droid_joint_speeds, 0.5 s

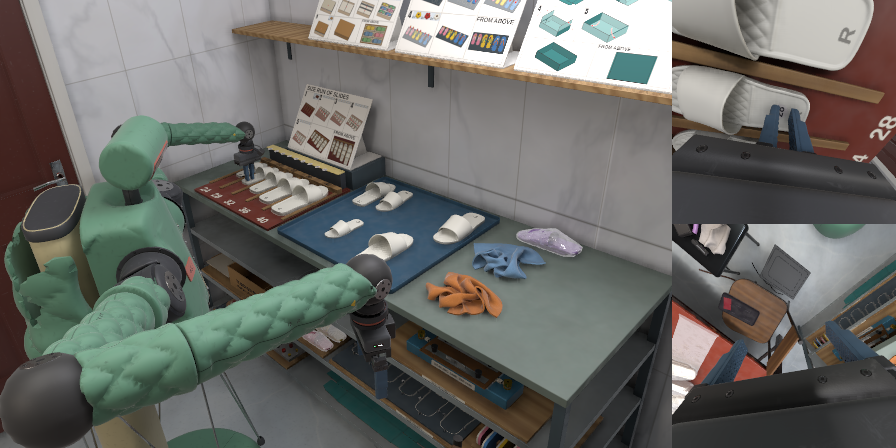R joints 21 114 -16 125 113 -83 26, 491 -552 275, 0 0 -100, 0 100 0, 110. L joints 73 107 -88 85 -83 79 -84, 377 990 34, -5 -2 -100, -87 -49 5, 14. Torso joints 590. Base. Camera 296 -1325 1043, 17 86 -49, 97 -23 -8

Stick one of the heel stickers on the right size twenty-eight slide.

[0.00, 0.00, 0.00, 0.00, 0.00, 0.00, 0.00, 0.00, 0.00, 0.01, 0.03, 0.01, 0.00, 0.02, 0.00, 0.83, 0.000, 0.000, 0.000, 0.000]
